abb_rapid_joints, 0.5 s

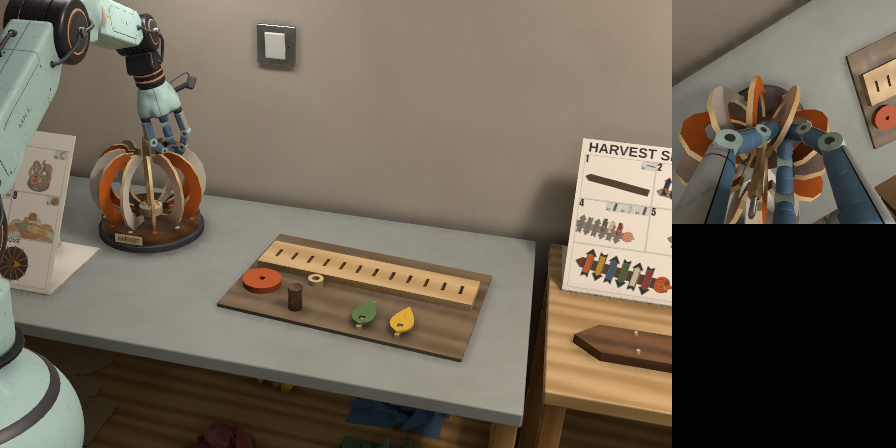R joints -6 50 56 -14 63 161, 682 18 183, 13 -19 -97, -86 -51 -2, 5, tips 0 -16 147, 8 5 147, -5 4 143. Torso joints 307. Base. Camera -774 -700 831, 86 22 -45, 26 -97 3
MoveAbsJ [-5.8,49.9,55.9,-13.9,62.8,160.8], vmax, fine, tool0;
g_MoveTo 5.1;
Set_thumb [0.0,-15.5,147.1];
Set_index [8.4,5.2,146.8];
Set_middle [-5.0,3.9,143.3];
Set_torso [307.2];
Set_base [0.0,0.0,0.0];

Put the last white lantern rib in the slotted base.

MoveAbsJ [-5.8,49.8,56.5,-14.1,62.4,161.0], vmax, fine, tool0;
g_MoveTo 30.2;
Set_thumb [0.0,-23.1,145.8];
Set_index [16.3,10.0,146.0];
Set_middle [-25.7,14.6,148.0];
Set_base [0.0,-0.1,0.0];
